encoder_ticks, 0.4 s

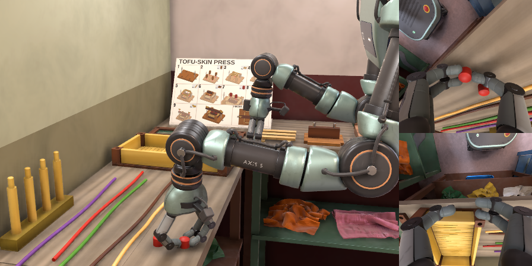R joints -5 -6 122 -8 -112 -94, 389 -222 886, 9 -2 -100, 0 100 -2, 32, tips 0 -25 129, 12 24 130, -12 24 130. L joints 7 10 93 20 -94 -134, 477 261 806, 9 -16 -98, 71 70 -5, 12, tips 0 17 129, 12 -14 131, -12 -12 130. Torso joints 774. Base. Camera 245 1115 1278, 22 -94 -26, -97 -23 0
1990,1977,3439,1961,778,978,32,0,-25,129,12,24,130,-12,24,130,2129,2165,3101,2270,976,526,12,0,17,129,12,-14,131,-12,-12,130,774,0,0,2048

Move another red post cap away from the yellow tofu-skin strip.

1990,1976,3439,1960,778,978,32,0,-25,129,12,24,130,-12,24,130,2127,2163,3094,2268,983,524,0,0,13,127,12,-9,129,-12,-9,129,774,0,0,2048
